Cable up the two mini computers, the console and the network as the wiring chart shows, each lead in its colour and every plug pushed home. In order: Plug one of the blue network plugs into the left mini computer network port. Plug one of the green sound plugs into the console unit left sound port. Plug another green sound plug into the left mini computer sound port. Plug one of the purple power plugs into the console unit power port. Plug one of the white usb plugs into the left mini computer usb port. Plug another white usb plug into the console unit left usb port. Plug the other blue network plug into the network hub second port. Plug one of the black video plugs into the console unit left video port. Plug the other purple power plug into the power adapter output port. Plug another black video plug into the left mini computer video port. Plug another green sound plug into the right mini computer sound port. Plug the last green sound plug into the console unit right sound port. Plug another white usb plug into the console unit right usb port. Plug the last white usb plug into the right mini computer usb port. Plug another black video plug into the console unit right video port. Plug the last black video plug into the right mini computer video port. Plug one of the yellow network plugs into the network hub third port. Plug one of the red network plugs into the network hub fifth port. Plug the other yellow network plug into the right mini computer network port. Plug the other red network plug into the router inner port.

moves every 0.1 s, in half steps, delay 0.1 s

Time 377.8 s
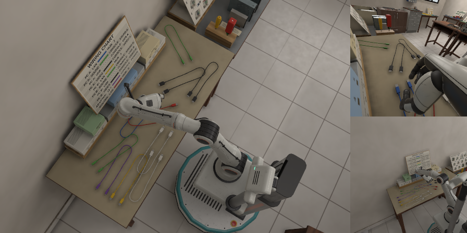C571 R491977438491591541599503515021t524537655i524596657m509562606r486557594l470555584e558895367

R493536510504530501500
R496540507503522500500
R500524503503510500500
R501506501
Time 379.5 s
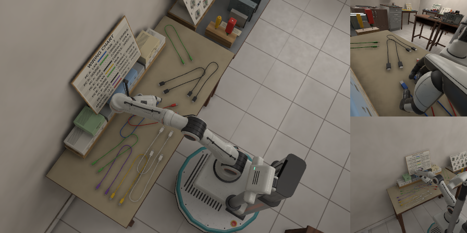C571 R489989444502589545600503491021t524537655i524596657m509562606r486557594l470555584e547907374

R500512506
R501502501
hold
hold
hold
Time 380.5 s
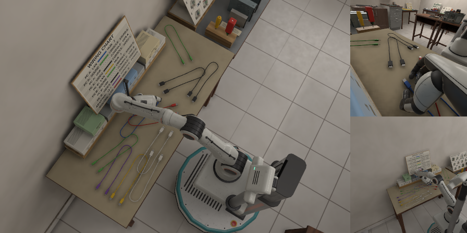C571 R488993446501589546600503491021t524537655i524596657m509562606r486557594l470555584e546908376

R501502499
R503502500
R503502500
R503502500
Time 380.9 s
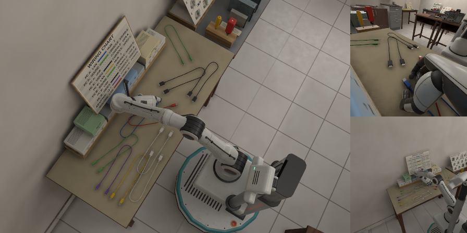C571 R488993446501589546600503491021t524537655i524596657m509562606r486557594l470555584e545909376

hold
R501500501
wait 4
R501500499
R501502499
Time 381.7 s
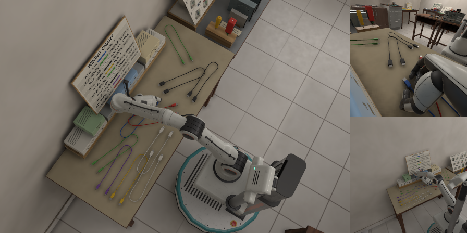C571 R488994446501589546600503491021t524537655i524596657m509562606r486557594l470555584e545909376

R503502500
R503502500
hold
hold
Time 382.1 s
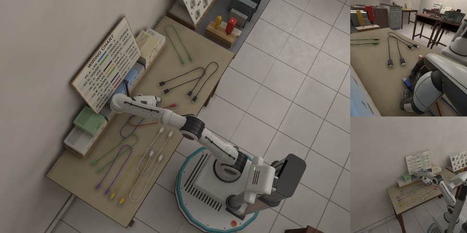C571 R488994446501589546600503491021t524537655i524596656m509562606r486557594l470555584e545909376

R503502500
Ri499501500
hold
hold
hold
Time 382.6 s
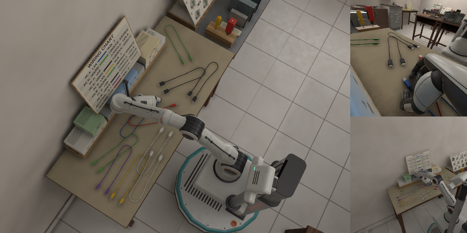C571 R488994446502589546600503491021t524537655i524596656m509562606r486557594l470555584e545909376

R501502499500502503500i499501501
Rt500505500i500496501
hold
R503504500i501495500
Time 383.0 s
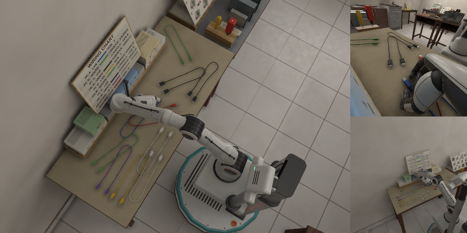C571 R488994446502589545599503490019t524538655i524595657m509562606r486557594l470555584e545909376

Ri501495500
Rt500502500i500495500
Ri500495500
Rt500503500i500494500
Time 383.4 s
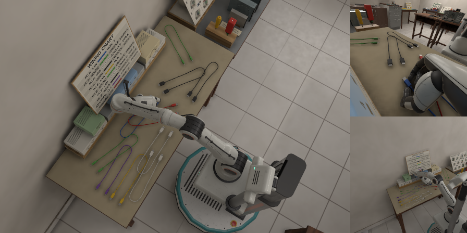C571 R488995446501589545599503490012t524543655i525589657m509562606r486557594l470555584e545909376

Rt501504500i501494500
Ri501494500
Rt500504499i501494499
Rt500500499i500498499
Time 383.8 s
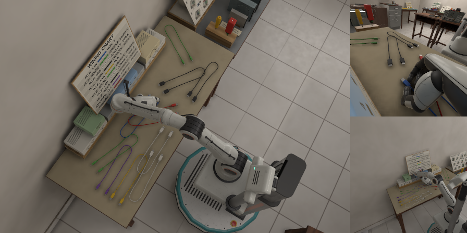C571 R488995446501589546599504490005t525546655i526583658m509562605r486557594l470555584e545909376

Rt500503498i500496497m500500497r500500497l501500498
Rt501506497i501494496m500499495r500500496l501501496
Rt501508497i501493496r500500496
Rt501509497i501493497m500500495r500500496l501501496
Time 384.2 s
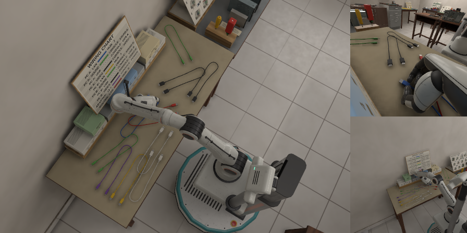C571 R488995446501589546599504490002t524548654i526579656m509562603r486557591l470556582e545909376

Rm500500495r500500496l501501497
Ri501493497m500500496r500501496l501501497
Rt501509497i501492497m500500496r500501496l500501497
R503498500m500500496r500501496l500501497
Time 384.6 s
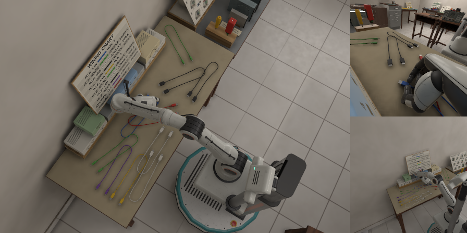C571 R488995446501589546599504490000t525549654i526579656m509562597r486557586l470557578e545909376

Rm500500496r500501496l500501497
Rt501509496m500501496l500501497
Rr499502498
hold
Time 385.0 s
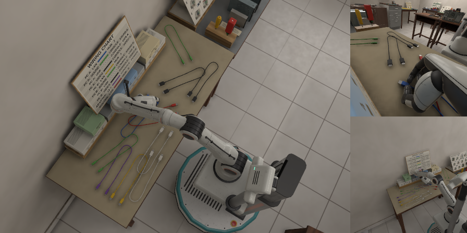C571 R488995446501589546599504490000t524549655i526578656m509562591r486558581l469559573e545909376

Rt501507497i501494497m500501499
Rt500503499i500498499r500499500
Rt500499500i500501500m500500501
Rm500499501
Rt500498500i500502500
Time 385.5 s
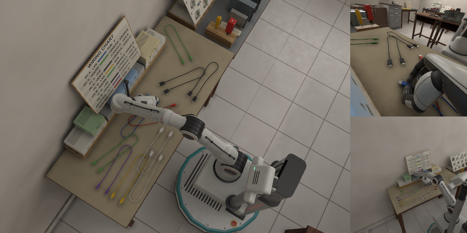C571 R488995446501589546599504490002t524548655i526579656m509563590r486559581l469559573e545909376

Rt500497500i499503500
Rt500495500i499507500m500500502r500500502l500499502
Rt500490500i499512500m500499508r500499506l501498505
Rt499490501i498513500m500500509r500499505l500498504
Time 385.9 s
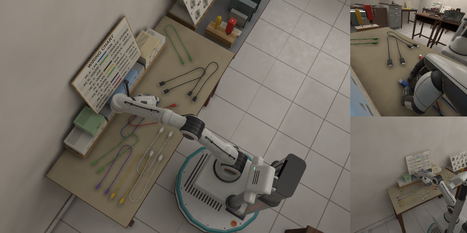C571 R488995446501589545599504490009t524543655i525585656m509562592r486558582l469558574e545909376

Rt500495500i499509500m500500509r500499508l501498507
Rt500499500m500500507
Rr500500506l501499506
Rl500500503
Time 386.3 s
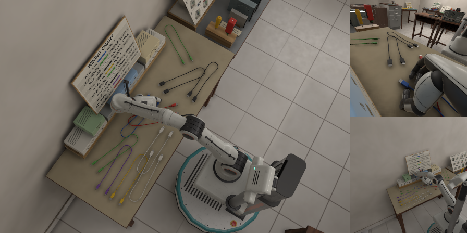C571 R488995446501589546599504490022t524536655i524596656m509562604r486557591l470556582e545909376

Rm500500501
Rr500500501
hold
R500496500
hold
R501496499
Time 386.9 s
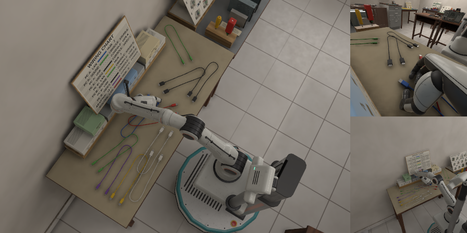C571 R488995446501589546599504490021t524536655i524596656m509562605r486557594l469556584e545909376

R503480494
R502460486
R501458476
R499468472
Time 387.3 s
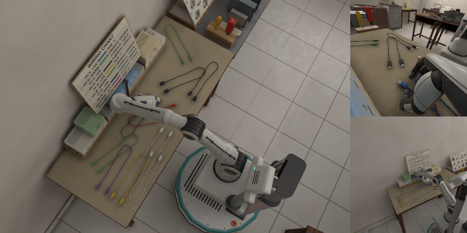C571 R488990444501589546599504490021t524536655i524596656m509562605r486557594l469556584e546907375

R499482480
hold
hold
hold
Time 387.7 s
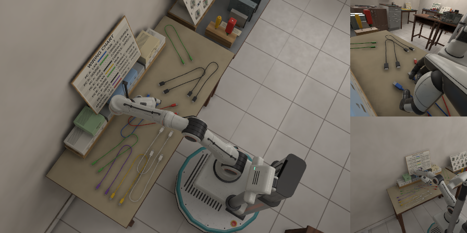C571 R488986440501589546599504490021t524536655i524596656m509562605r486557594l469556584e547905373

R503504511500488500500
R503508520500476500500
R505508524500470500500
R505508524500470500500
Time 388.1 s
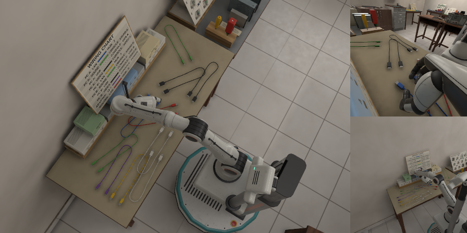C571 R488987442497589545600503499021t524536655i524596656m509562605r486557594l469556584e549904372

R505512524500470500500
R505518521500472500500
R505526513500482500500
R503528506
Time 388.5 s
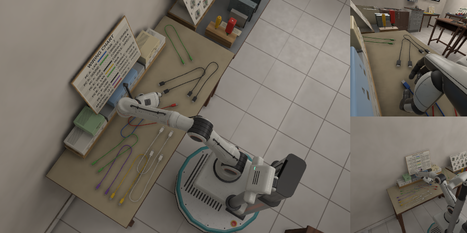C571 R488991447488589543598503521021t524536655i524596656m509562605r486557594l469556584e554899371

R501518501500498500500
hold
hold
hold
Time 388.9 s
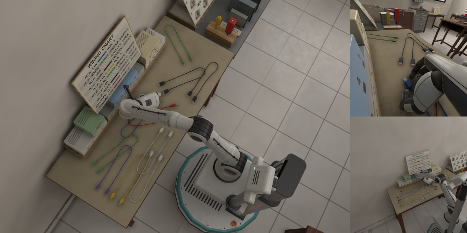C571 R487995448487589543597503525021t524536655i524596656m509562605r486557594l469556584e554899371

hold
R503500500
R503502500
hold
R501502499
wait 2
R501502501t500503500i500497500
R501504501t500505500i500495500
Rt500505500
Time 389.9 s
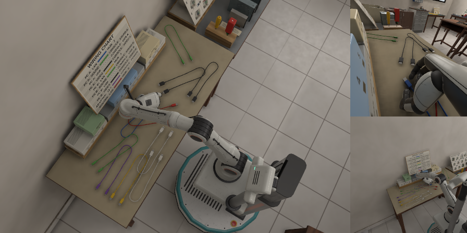C571 R488995448487590543597503525019t524538655i524595656m509562605r486557594l469556584e554900371

Ri500495500
Ri500495500
Rt500502500i500495500
Rt500502500i501495500
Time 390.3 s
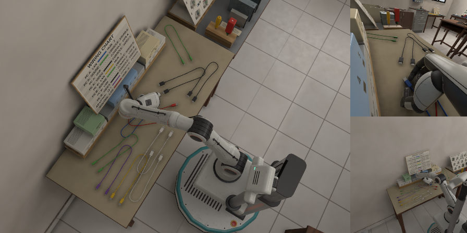C571 R488995448487590542597502525012t524542655i525589657m509562605r486557594l469556584e553900372

Rt500503500i501495500
Rt500504500i501495500
Rt500504500i500495500
Rt500500499i500499499
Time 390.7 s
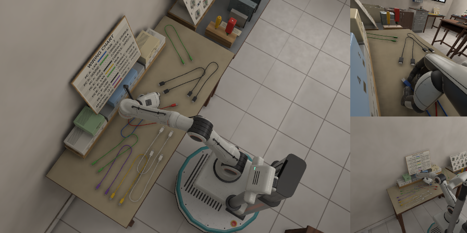C571 R488995448487590542597502525006t524546655i526583657m509562605r486557594l469556584e553900372

Rt501502498i501497498m500500499r500500498l501500499
Rt501506497i501494496m500499495r500500496l501501496
Rt501508497i501493496r500500496
Rm500500495r500500496l501501496
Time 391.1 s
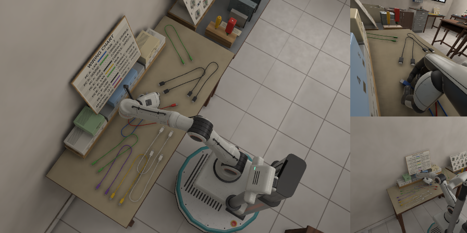C571 R488995448487590542597502525001t525548653i526579655m509561602r486557591l470556582e553900372

Rt500507498i501494498m500500495r500500496l501501497
Rr500500496l501501497
Ri501493498m500500496r500501496l500501497
Rt500507498m500500496r500501496l500501497
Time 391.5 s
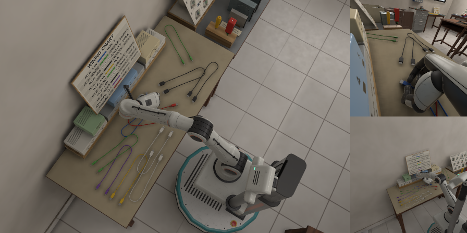C571 R488995448487589543597503524000t525549653i526579655m509561596r486557586l470558577e553900371

Rm500500496r500501496l500501497
Rm500501496r500501496l500501497
hold
Rm500502498r499502498
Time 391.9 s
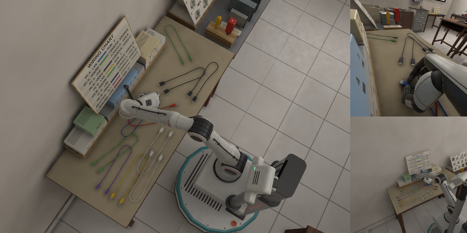C571 R488995448486589543597503524000t525549654i526579655m509562591r486558581l469559573e554900371

R504500498t501509496i502491496
R515486490t501513494i502488494r499502499
R525468477500498500500i502488494
R514444456500492500500l500500499
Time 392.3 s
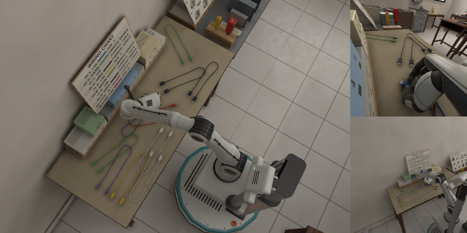C571 R489993447486589543597503525001t524549654i526579656m509563589r486560580l469559573e555898371

R494432439500486500500t502512496i502489495r500501499
R472434430501482499500t502513495i502487494
R457442426501478499500t502515494i503486493
R449458422499476499500i503486492
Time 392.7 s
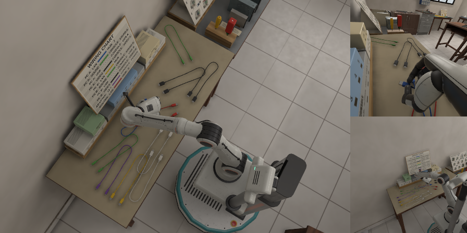C571 R486980433482589542593503536000t524550655i526579657m509563589r486561579l469559572e562891363

R446472417499476499500
R443486414501474499500
R443494414501472499500
R445498413500472500500
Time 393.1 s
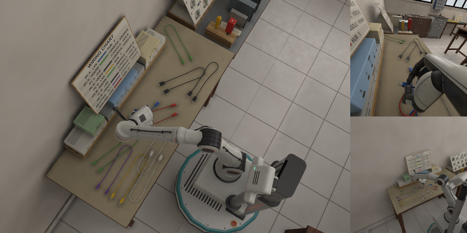C571 R473975415475589538585501553000t523550655i527579657m509563589r486561579l469559572e562890356

R445500413499474501500
R442502413499472501500
R444502417500472500500t503513494i502487493
R439506421501474501500t503514493i502486491
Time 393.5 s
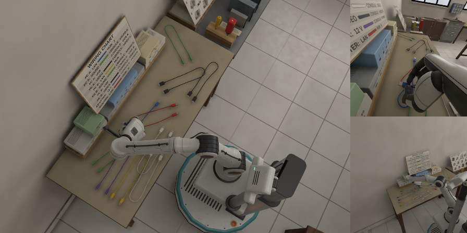C571 R460975395469589533572500569000t523550655i527579657m509563589r486561579l469559572e560892350

R437512433500476503500
R441516467499482501500
R453516500
R472510512499496501500
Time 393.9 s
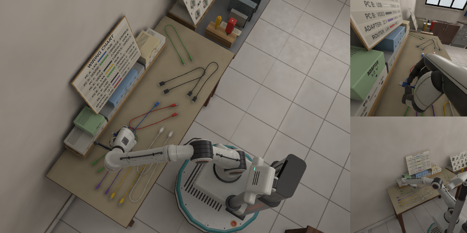C571 R447978384465589529562499579000t524550655i526579657m509563589r486561579l469559572e553896345

hold
hold
Rt503510495i502490494m500501499
Rt502506497i501494496
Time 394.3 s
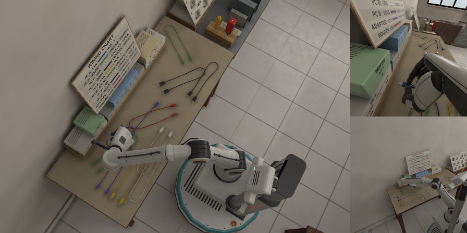C571 R444979385465589528561499579000t524550655i526579657m509563589r486561579l469559572e551898345

Rt502506497
hold
hold
R503498503
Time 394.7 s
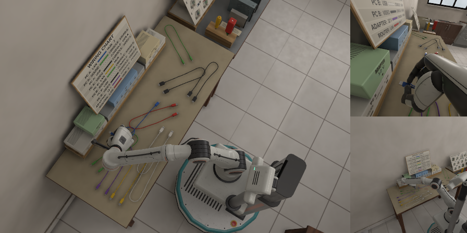C571 R444979385464589528561500579001t525549655i526579657m509564588r486561579l469559572e551898345

hold
hold
hold
R493494504500494503500
R482492508502488504500
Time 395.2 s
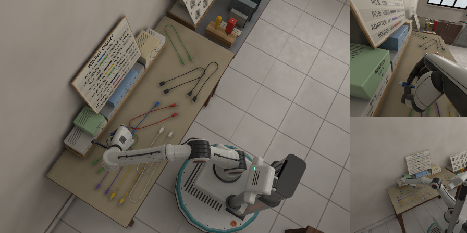C571 R444979385464589528561500579001t525549655i526579657m509564588r486561579l469559572e551898345

R479494511503488503500t501507497i501493497
R476496511503490503500t501506497i501494497
R479496511502492504500
R485494510
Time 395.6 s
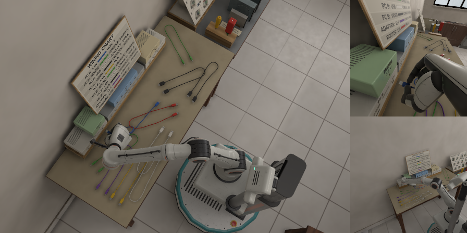C571 R439978387461588526554499584001t525550655i526579657m509564588r486561579l469559572e551898346

R490496507501498501500
R495498506
hold
R501496501
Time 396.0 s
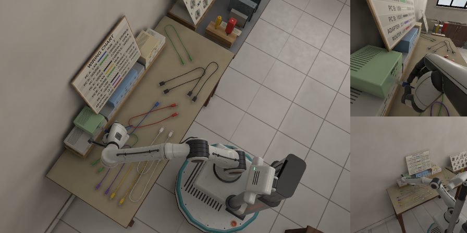C571 R436978388459588526552499585001t525550655i526579657m509564588r486561579l469559572e549899346

hold
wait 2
R501498501
R502500504
R500500506
